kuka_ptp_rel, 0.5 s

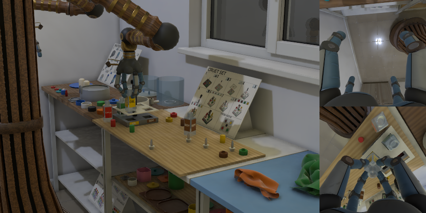R joints 34 58 -111 117 52 -88 89, 454 -7 167, 0 0 -100, 100 1 0, 36, tips 0 -28 178, 28 0 178, 0 28 177, -28 0 178. L joints 21 68 101 131 -66 -97 -21, 111 655 309, 0 0 -100, 66 -75 0, 195, tips 0 110 179, 110 0 179, 0 -110 179, -110 0 179. Torso joints 559. Base. Camera -548 -2062 698, 48 84 -25, 87 -49 0

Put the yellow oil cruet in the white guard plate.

R: PTP_REL {A1 0.11, A2 -0.66, A3 -0.82, A4 -1.03, A5 -0.91, A6 0.85, A7 -0.45}
R: GRIP(21.3)
